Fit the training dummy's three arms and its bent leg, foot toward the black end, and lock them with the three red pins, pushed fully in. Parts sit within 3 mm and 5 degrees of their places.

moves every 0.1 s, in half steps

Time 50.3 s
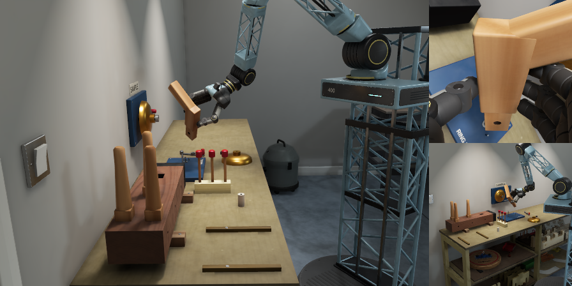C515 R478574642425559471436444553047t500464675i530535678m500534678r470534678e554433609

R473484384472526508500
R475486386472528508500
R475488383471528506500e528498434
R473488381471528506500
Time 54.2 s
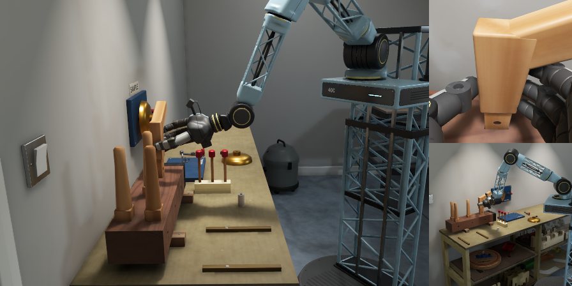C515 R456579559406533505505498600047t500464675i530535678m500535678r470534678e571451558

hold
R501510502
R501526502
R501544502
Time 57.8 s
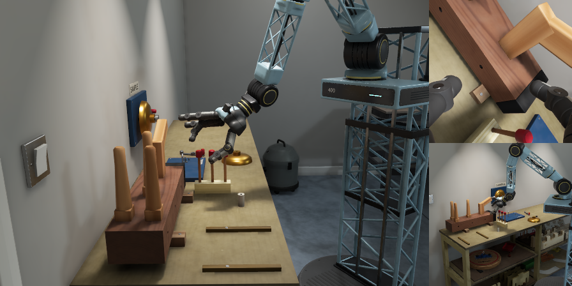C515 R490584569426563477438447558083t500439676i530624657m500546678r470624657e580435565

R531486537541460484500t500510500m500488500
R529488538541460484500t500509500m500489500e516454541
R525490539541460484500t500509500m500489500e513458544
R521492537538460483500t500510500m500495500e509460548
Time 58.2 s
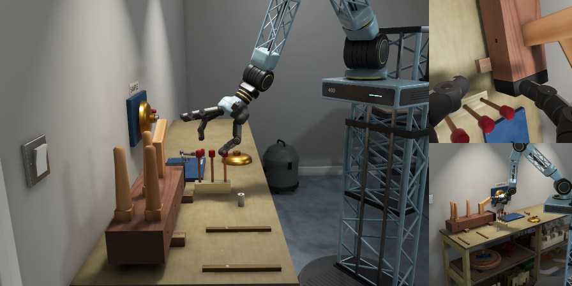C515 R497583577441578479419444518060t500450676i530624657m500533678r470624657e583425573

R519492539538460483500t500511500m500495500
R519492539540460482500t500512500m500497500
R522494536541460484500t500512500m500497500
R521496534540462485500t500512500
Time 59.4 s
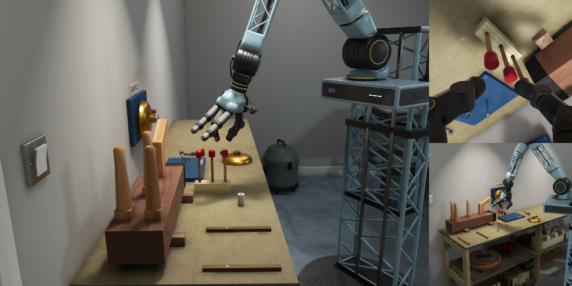C515 R508583594471595511429486431036t500469676i530621660m500528678r470621660e576414607

R507514505521478490500i500505496e480514498
R504518502513488494500e484516490
R501514502e491512489
R500506500i500501499e495504494
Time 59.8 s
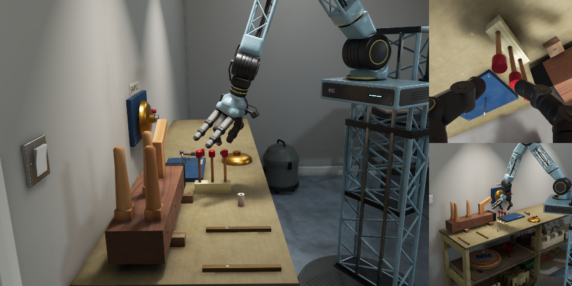C515 R508586594473595517434495425036t500469676i530625657m500528678r470623658e573417606

Re499500498
hold
hold
hold
R502512499
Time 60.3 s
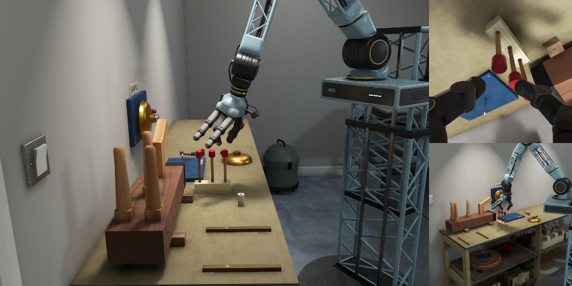C515 R508586594473595517434495425036t500469676i530625657m500528678r470624658e573417605

R502524499
R502536499
R500540500
R501534502
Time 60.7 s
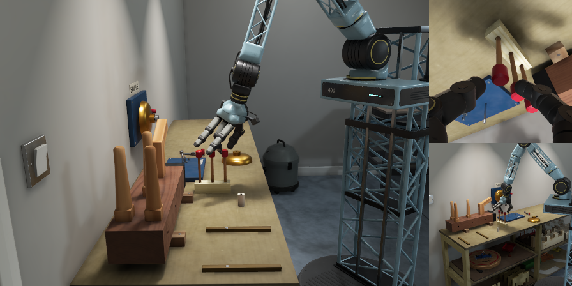C515 R509593594473595517434495425036t500469676i530625657m500528678r470624658e570421599

R500524500
hold
R500502500
hold
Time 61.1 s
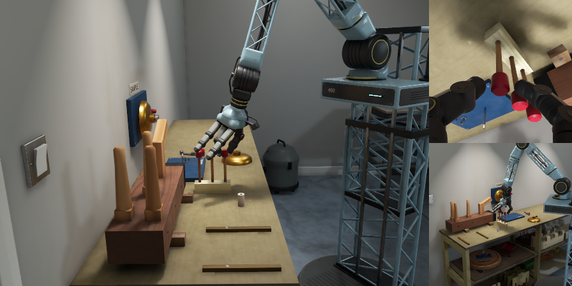C515 R509596594473595517434495425036t500469676i530625657m500528678r470624658e569423596

R500500500
hold
hold
R500500500
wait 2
Rt500503500m500496500r500501499
R500498500t500506500m500493500
R500496500t500509500m500490500
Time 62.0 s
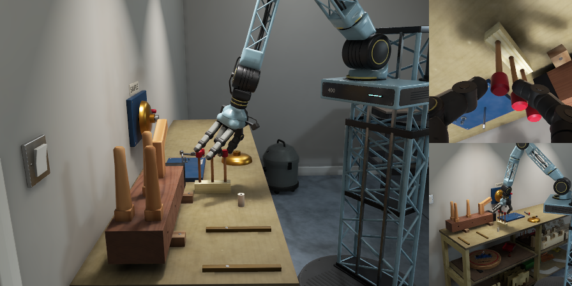C515 R508596594473595517434495425028t500473676i530625657m500524678r470623659e569423596

R500496500t500510500m500495500
R500496500t500504500m500495500
R500492500t500504499i500499501m500491497
R500476500t500514494i500495504m500473488r500498501
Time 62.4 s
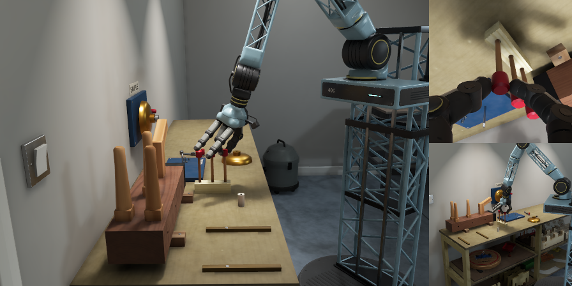C515 R508594594473595517434495425019t500477676i530624657m500520678r470622659e569423597

R500460500t500524489i500493506m500461479r500494505e514474538
R501456502503498500500t500522490i500493506m500465482r500492506e515472540
R500462497506494498500i500492506r500494505e513478531
R501476486513486494500i500492506m500466483r500496503e503492516
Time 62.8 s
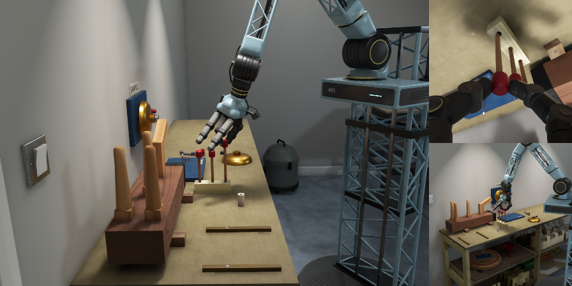C515 R509586594473595519437498423017t500478675i530615665m500519678r470611668e573417604

R501486476524478491500t500521491i500492506r500498501
R503490461532468489500i500492505r500498501
R505490444537462485500i500493505m500467484
R507492431540462485500r500496503
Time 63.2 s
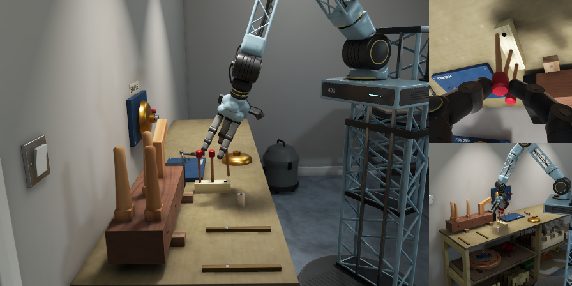C515 R509583584476591535458523412017t500478675i530607671m500519678r470608670e571420600

R506496427540462485500t500520492i500496502r500494503
R507498424540460485500i500502499r500496502
R507496424541460487500i500502498r500501499
R508498423541460487500i500499500
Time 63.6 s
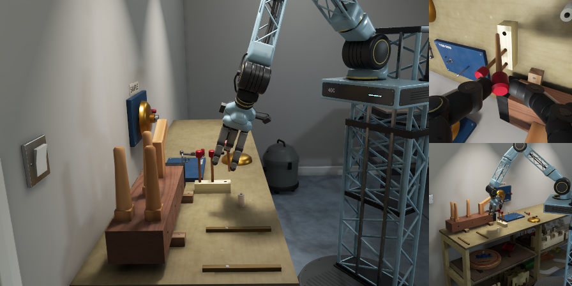C515 R510582569472580553489552416017t500478675i530606671m500519678r470601675e569429585

R508500423540460485500
R507502424540460485500i500495503
R507502424539462488500i500495503e504560426
R508504423539460488500
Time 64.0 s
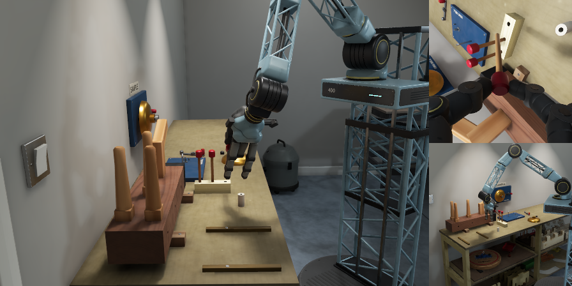C515 R512582552463566565519574436017t500478675i530600674m500519678r470603674e569441569

R509506424540460485500
R508508425540460485500
R506510427539460488500
R506512427539460488500
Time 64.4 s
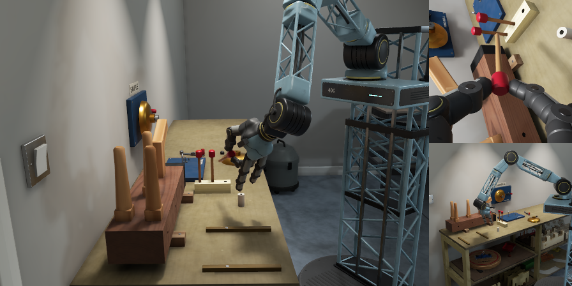C515 R513583536450551570543585469017t500478675i530599675m500519678r470603674e572454554

R508514428538460486500
R509516430538460486500
R507518431538460486500e525554453
R506520432540458485500e525552455
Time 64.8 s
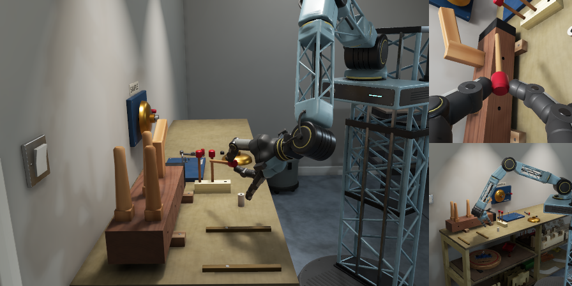C515 R514587520435538566556582508017t500478675i530599675m500519678r470603674e578467542

R504524434540458485500e528548458
R506526435538458486500e532544460
R505530438538460486500e530544464
R505532438538460486500e527542470
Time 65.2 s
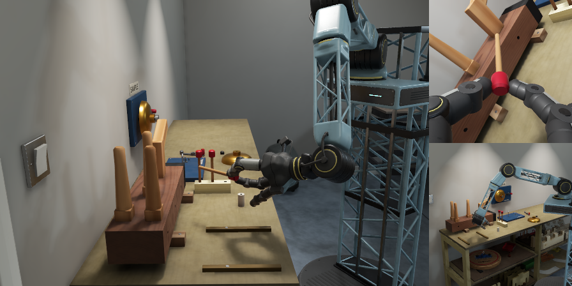C515 R515592506420528554556567548017t500478675i530599675m500519678r470603674e584477534

R504536439538458486500
R504540442537458485500
R502542443537458485500
R501546445538458483500
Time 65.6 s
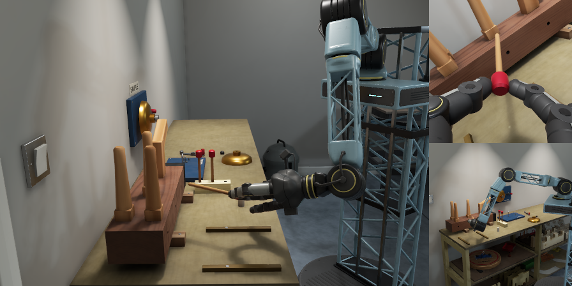C515 R515601492410525535543542580017t500478675i530599675m500519678r470603674e589485528

R499548446538460483500
R497554450537460485500
R497556453537460485500e505524493
R495552463532464486500e497522497
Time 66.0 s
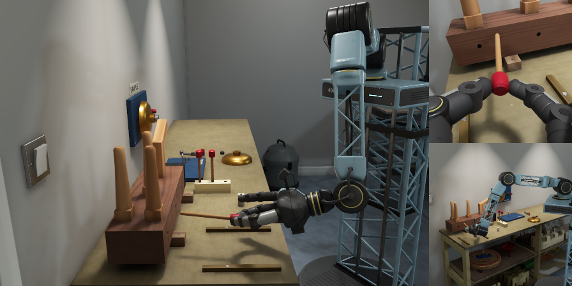C515 R515612481405527516521512597017t500478675i530599675m500519678r470603674e592492525

R491542474527470488500e493514501
R488526486516480491500
R485512494509488495500
R489504499505494496500
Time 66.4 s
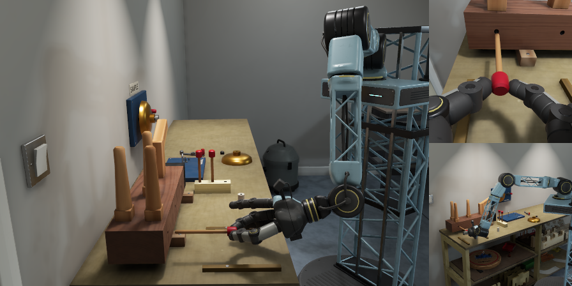C515 R512618477405531508508500600017t500478675i530599675m500519678r470603674e591495525

hold
hold
hold
R493500501
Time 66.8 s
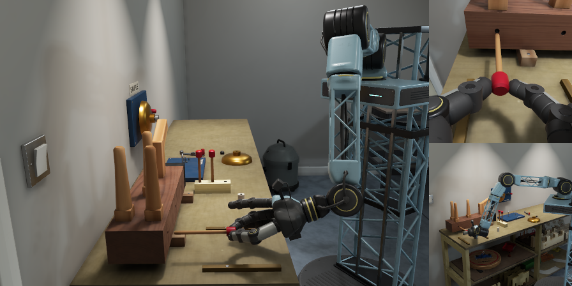C515 R512617477405531507508500600017t500478675i530599675m500519678r470603674e591494526

R484500500
R482500500500500503500
R483498499
R486498499500500500500
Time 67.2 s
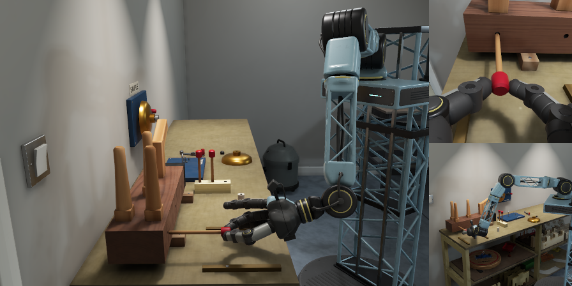C515 R508617477405530507508500600017t500478675i530599675m500519678r470603674e590495526

R484498500
R483500501
R484500500
hold
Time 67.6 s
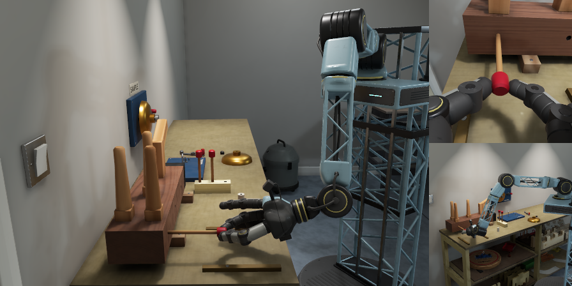C515 R506618477405531507508499600017t500478675i530599675m500519678r470603674e589496526

hold
R494498502
hold
R493498501
R482500500
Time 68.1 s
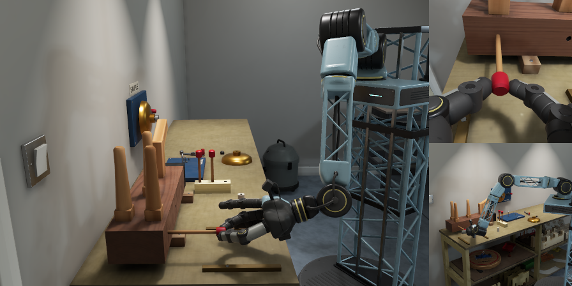C515 R505617477405531507508500600017t500478675i530599675m500519678r470603674e589496526

R467500501
R447500502
R433498504e469514516
R427498504e461518519
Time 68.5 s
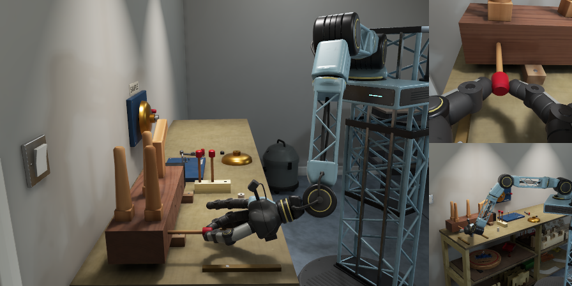C515 R495617477405531508508499600017t500478675i530599675m500519678r470603674e585498528

R426500505
R424500503
R426498502
R433498504
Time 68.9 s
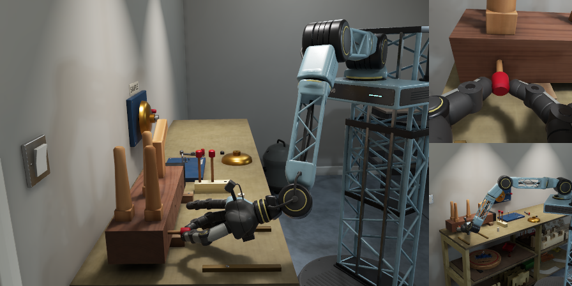C515 R481617478405531508508499600017t500478675i530599675m500519678r470603674e579502531

R443500504
R456500503
R466498503
R480498501
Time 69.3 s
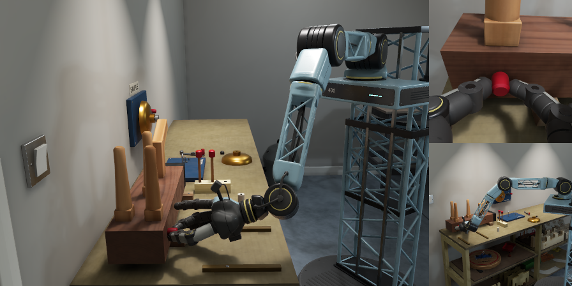C515 R474617478405531508508499600017t500479675i530599675m500519678r470603674e576505533

hold
R487500500
hold
R488500502t500516494m500474489r500504498
R494500502t500505498m500491497r500502499
R500500500t500499500m500500501r500499500
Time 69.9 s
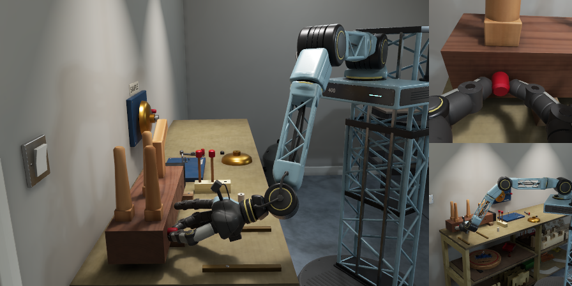C515 R474617478405531507508500600017t500478675i530599675m500519678r470605672e576505533

R501500502m500501500r500498501
R504500502
R517500501t500499500m500500499r500497502e499498498
R530498501500502500500t500497500i500503498m500503500r500501500
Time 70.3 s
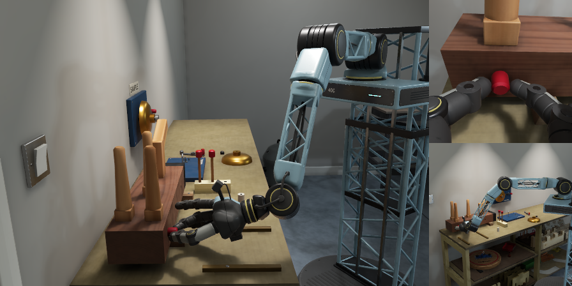C515 R476617478405531508508500600021t500476675i530599675m500521678r470602674e576504533

R529486507493508498500t500492500i500511494m500507500r500509494
R523472515485514494500t500493500i500515491r500515490
R516456531477524491500t500496500i500513491r500511492
R513446547470530489500i500508494r500515488
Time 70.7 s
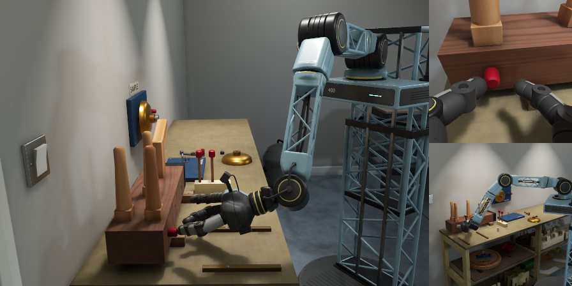C515 R481612481407535514518509598034t500470675i530613667m500528678r470611668e576495534

R513442559464534488500i500505496
R511444569463538487500i500506495r500510492e467414548
R511450575463540487500r500508493e464418556
R507458580464540486500i500512490r500507493e463420562
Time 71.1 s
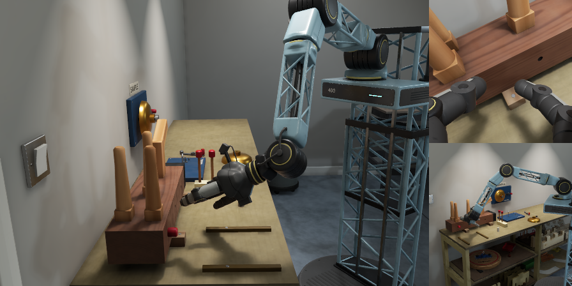C515 R484601496416548525544532584035t500470675i530614666m500528678r470618662e571477544

R508466584464538486500r500505496e466424565
R506472589463538487500t500499500r500505496e465426571
R506480591463538487500i500503497
R506482594463538484500r500504496
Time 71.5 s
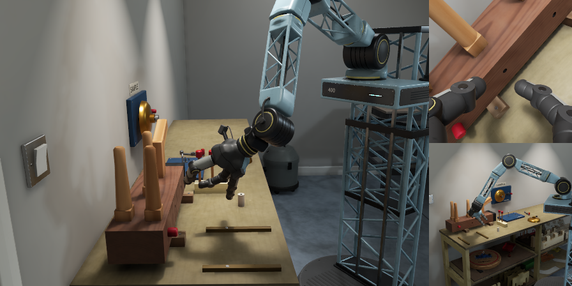C515 R486595514429563531567547558035t500469675i530625657m500528678r470623659e564461558

R507488596463538484500i500501499r500502498
R506488597464538486500i500503497
R506490597464538486500e475442594
R506492597463538487500e476446601
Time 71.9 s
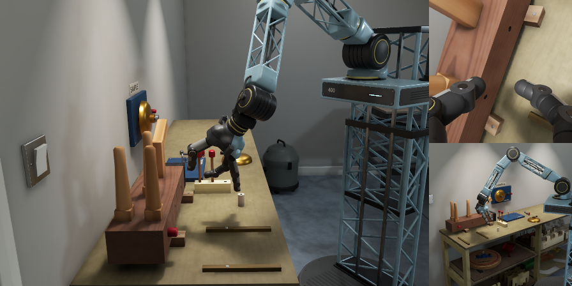C515 R488593534444578529583551523036t500469675i530623659m500528678r470624657e559447576

R505492600463536487500
R507492599463536484500
R507490596463536484500
R507490596463538487500
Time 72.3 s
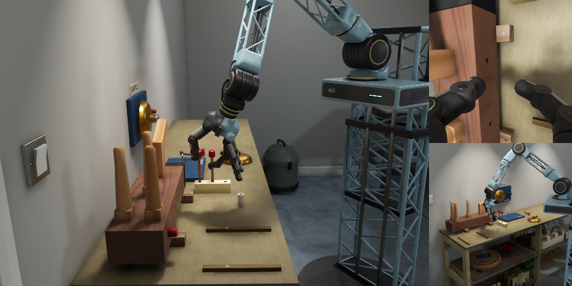C515 R491592555459589519589544486036t500469675i530622659m500528678r470624657e556436598

R507488596463538487500
R509486594462536485500
R508484587464532486500
R507486580468530487500e507472596
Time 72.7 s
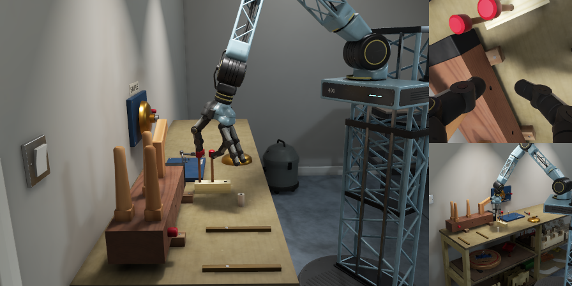C515 R493589574470595503584528453036t500469675i530622659m500528678r470624657e557427620

R507486570470528489500e511476582
R507486562473526489500e510482583
R508486559474526491500e509490592
R505488556474526491500e506496597
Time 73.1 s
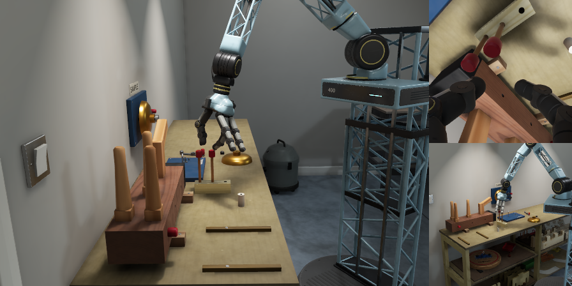C515 R495586588476596488573510432036t500469675i530622659m500528678r470624657e560423637

R506488550474524491500e505502600
R504494536481518493500
R503508519489510496500
R501512502493504498500
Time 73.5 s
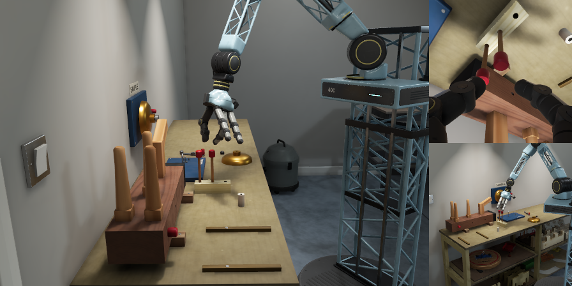C515 R496585595478595478563496422036t500469675i530622659m500528678r470624657e561424652

hold
R500500503500500500500
hold
hold
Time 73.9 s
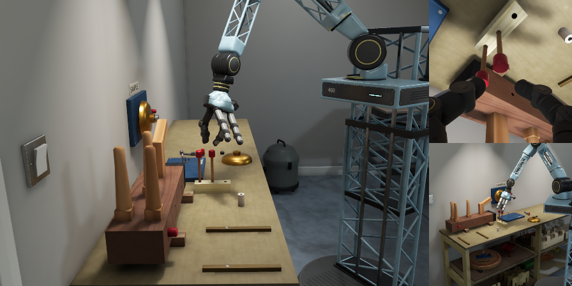C515 R496586595479595477563495422036t500469675i530622659m500528678r470624657e560425653

R500508500
R504518502
R504532502
R504540502
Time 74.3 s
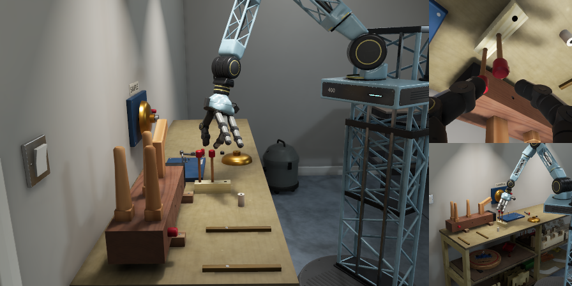C515 R496590595479595477563495422036t500469675i530622659m500528678r470624657e558426652

R501540502
R501530502
R500516500
hold
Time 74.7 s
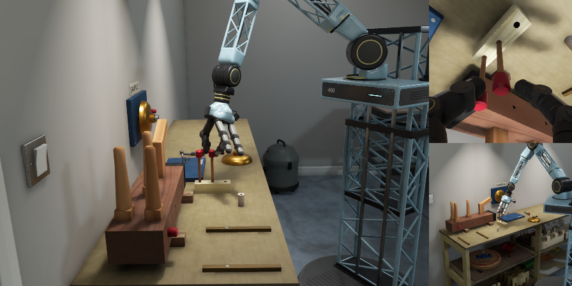C515 R496596596479595477563495422036t500469675i530622659m500528678r470624657e555430648

hold
Ri500502498
Rt500503500m500496500
R502498499t500506500m500492500
R502496499t500510500i500503497m500490500
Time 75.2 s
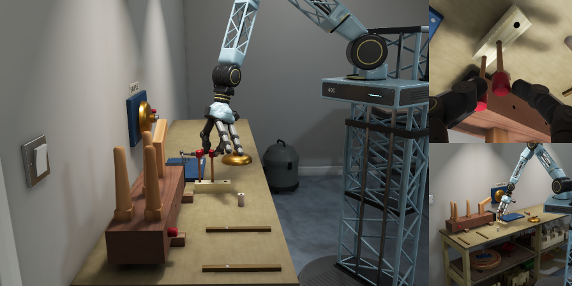C515 R497596596479595477563495422027t500472675i530621660m500523678r470624657e555429648

R500496500t500510501m500495500
R500496500t500504501m500495500
R500492500t500503498m500490496r500499501
R501478502t500513493i500500499m500473488r500494505
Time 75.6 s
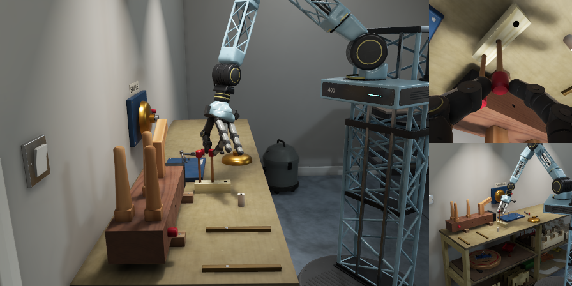C515 R497595595479595477563495422019t500477676i530620661m500519678r470624658e555429648

R501462502t500522489i500496503m500463481r500493506
R500456500i500494505m500468484r500492506
R500462497503496500500t500523490i500495504m500466482r500492506
R504478489511488504500i500496503m500465482r500492506
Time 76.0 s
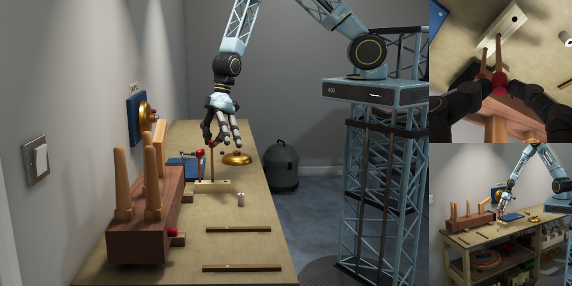C515 R497586596478595478564497423017t500478675i530612667m500518677r470614665e560424652

R509490479521480506500t500523490i500496502m500464481r500492505
R513498468524478506500i500497502r500492505
R514500464525478508500i500498501r500492505e514484402
R516504466523478509500i500495503r500492505e515490406
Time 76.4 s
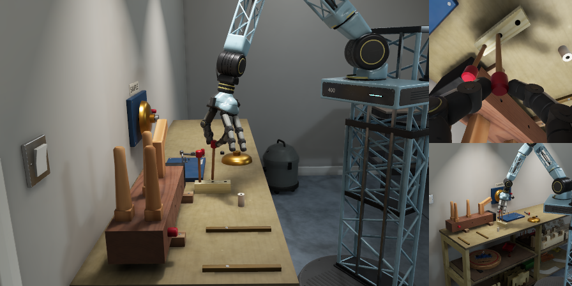C515 R499586589476597491576513436017t500478675i530608670m500518677r470605672e563420635

R516504460526476509500i500496503r500492504e517494408
R520504452529472510500i500496502e513500413
R522504448530470511500i500498501r500496502e508506423
R522508445533470511500i500501499r500496502e508510420
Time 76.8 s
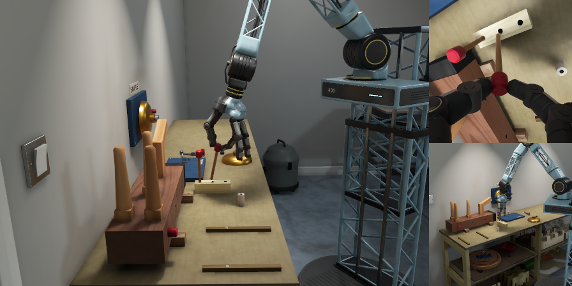C515 R503587580469595505586530458016t500478675i530603673m500518677r470597675e565420617

R522508442533470511500i500498501e510514413
R524510435536466512500e511518407
R524510433537464513500
R523514428538462515500i500497501
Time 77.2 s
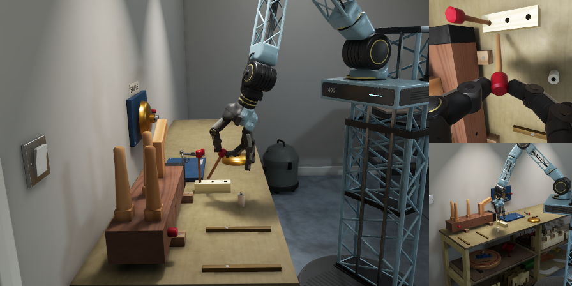C515 R508589566458588520589545491016t500478675i530602674m500518677r470595677e567424598

R523516428538462515500
R522518430540462513500i500498501
R519520432540462513500i500496501
R517522433538462515500
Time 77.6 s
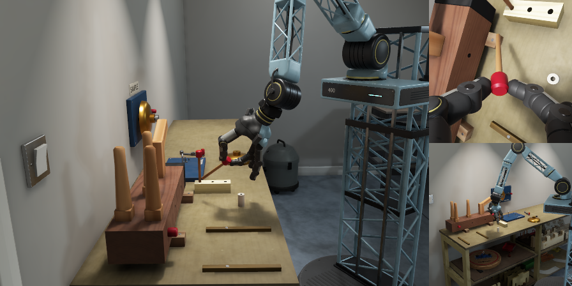C515 R511593551442576529581550530016t500478675i530597675m500518677r470595677e571433577

R518526435538462515500e518562409
R515530437538462515500i500498501
R512534440538462515500
R511536441538462515500
